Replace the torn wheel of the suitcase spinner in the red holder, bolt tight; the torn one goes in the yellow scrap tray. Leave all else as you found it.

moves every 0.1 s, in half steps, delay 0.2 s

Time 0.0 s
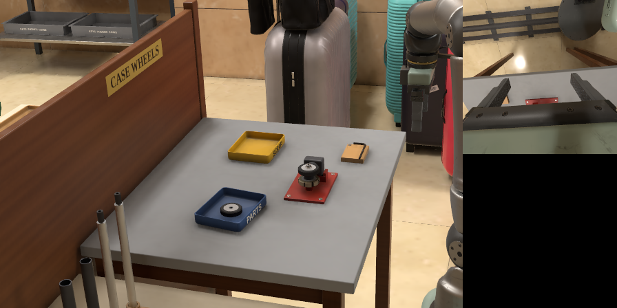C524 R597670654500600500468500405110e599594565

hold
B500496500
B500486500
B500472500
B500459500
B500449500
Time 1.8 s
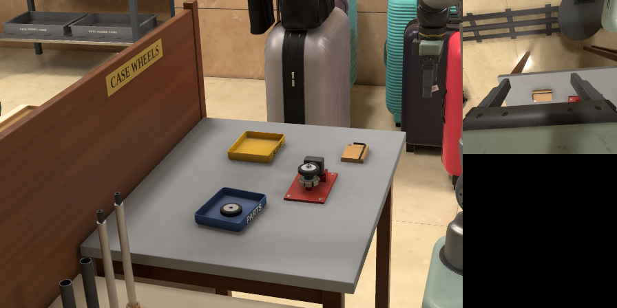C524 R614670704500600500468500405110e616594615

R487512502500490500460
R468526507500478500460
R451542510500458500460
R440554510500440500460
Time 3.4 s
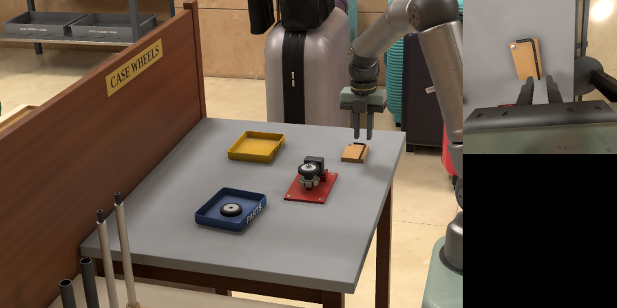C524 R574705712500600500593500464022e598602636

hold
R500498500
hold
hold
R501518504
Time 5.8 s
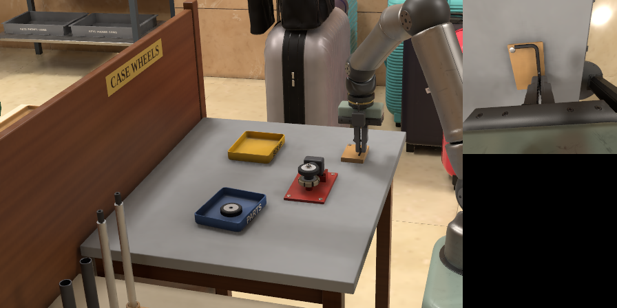C524 R574713713502600500595498470004e595605641

R468466437492474453500
R467470439493476449500
R469472440495476448500
R468474442499478445500
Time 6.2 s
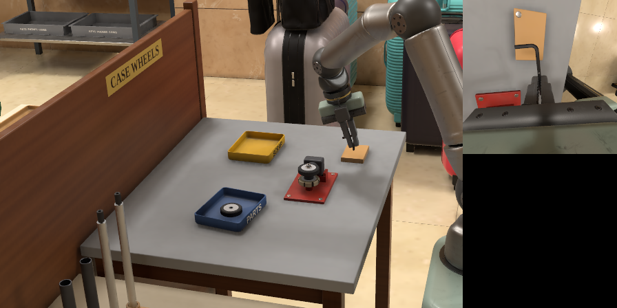C524 R567704700532595496594468487004e588605634

R468474444501480444500e428528475
R466476443501482444500e427534473
R466474443503484444500
R464474442505488445500
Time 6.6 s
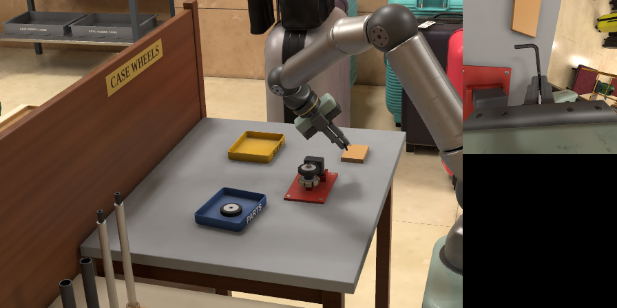C524 R559698687568574503574432502004e574609629

R459476437507490446500
R456478434509492446500
R454482433508494450500e430556457
R456490440505498458500e424566415
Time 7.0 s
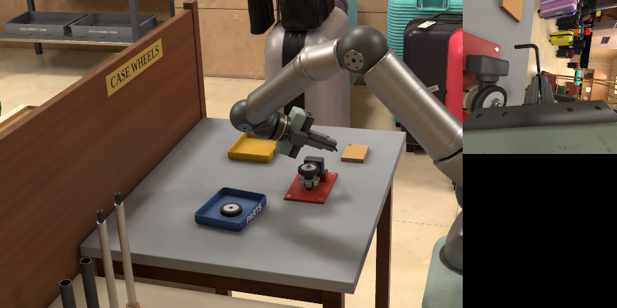C524 R551692674591539514539408505004e559619623

R463496446506498466500e420580374
R470502455505498477500e440576384
R481510473504498489500e465556432
R493514489502500494500e482534471
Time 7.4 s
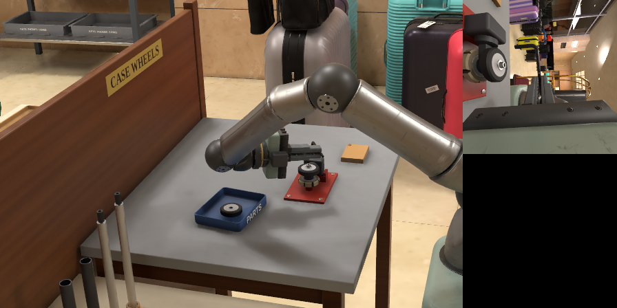C524 R541689661598506518506400501004e542633605

R497512497
hold
R500502500
hold
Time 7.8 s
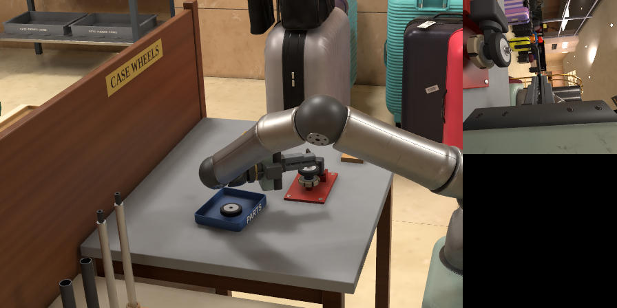C524 R538692657598500518500400500004e537642595

hold
hold
R503504497
R506508494
R504508495
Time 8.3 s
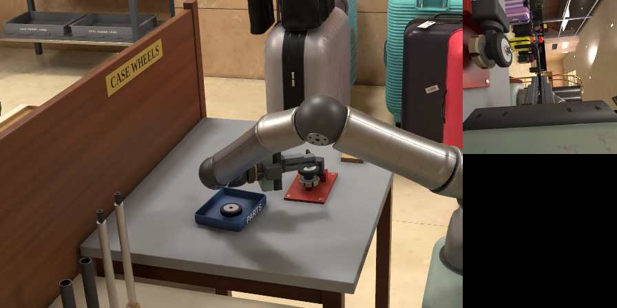C524 R538692657598500518500400500004e537642596

R501506498
R501504498
R502502501
R500502500
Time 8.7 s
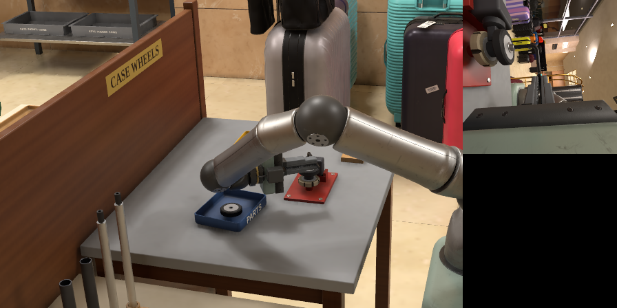C524 R539693656598500518500400500004e536642595

R500504500
R500504500
R500504500
hold
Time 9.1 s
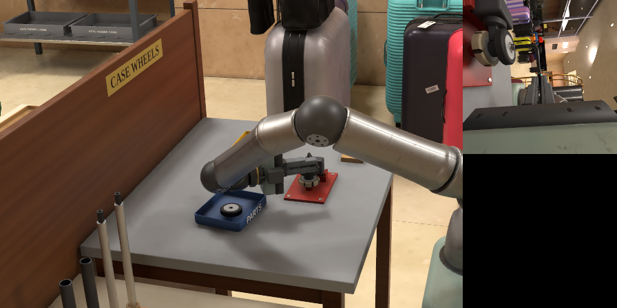C524 R539694656598500518500400499004e536642595

hold
R500502500498500499512
hold
hold
